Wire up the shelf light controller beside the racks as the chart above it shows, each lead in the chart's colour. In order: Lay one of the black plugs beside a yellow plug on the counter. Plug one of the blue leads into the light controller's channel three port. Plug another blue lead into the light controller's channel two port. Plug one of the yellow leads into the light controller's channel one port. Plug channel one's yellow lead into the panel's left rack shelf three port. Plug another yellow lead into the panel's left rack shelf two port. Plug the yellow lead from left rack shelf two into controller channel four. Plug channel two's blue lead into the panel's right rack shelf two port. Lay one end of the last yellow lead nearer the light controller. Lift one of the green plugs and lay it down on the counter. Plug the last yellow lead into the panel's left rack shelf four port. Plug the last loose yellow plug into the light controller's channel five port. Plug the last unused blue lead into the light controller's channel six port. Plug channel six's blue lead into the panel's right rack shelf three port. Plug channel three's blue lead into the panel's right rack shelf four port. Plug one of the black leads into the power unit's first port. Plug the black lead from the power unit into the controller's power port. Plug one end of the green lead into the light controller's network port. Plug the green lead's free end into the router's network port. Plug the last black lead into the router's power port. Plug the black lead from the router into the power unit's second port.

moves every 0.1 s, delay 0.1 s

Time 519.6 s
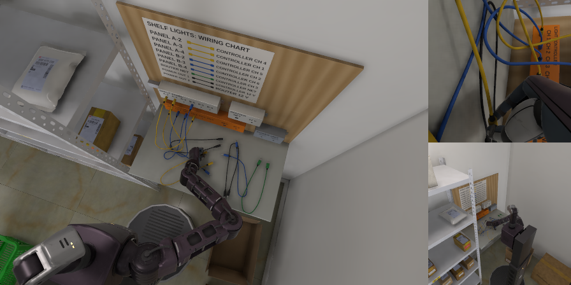C570 R485769333562570534456495590002t511528605i513548606m505537556r492535550l482534546e511723248

R484443500497489497500
R483442501496489497500
R481443503496489498500t501508498i501492498
R480444507497489498500i501491497
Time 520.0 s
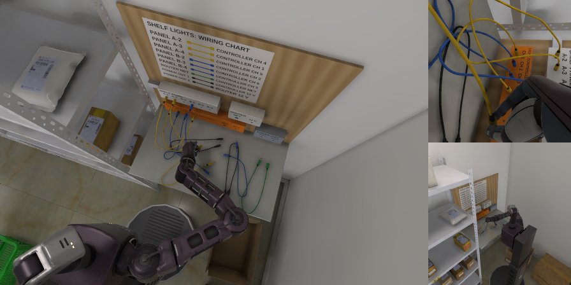C570 R480747333559569541442501582002t511528605i513548606m505537556r492535550l482534546e515710250

R478446512497489498500t501509498i502490497m501500499r500501499l500501499
R476449517497488497500i502491497
R475454525496486497500t501506498i501494498
R475463534495484496500m500500501e484472530
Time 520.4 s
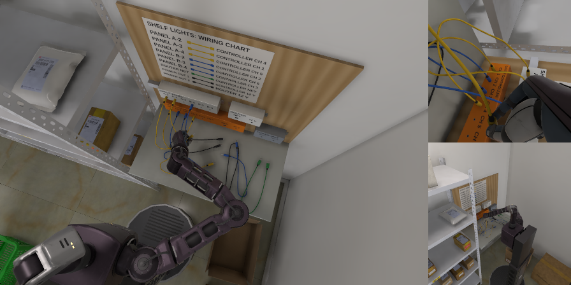C570 R471726339555569547430507571002t511528605i514547606m506537556r492536549l482535545e514698257

R476479544495482496500t501507498r500499501l500499501
R480495550496482496500t501508498i501492498
R487510552496481496500t501509497i501492497
R493518549496482496500t501509498i502490497m500500499r500501499l500500499
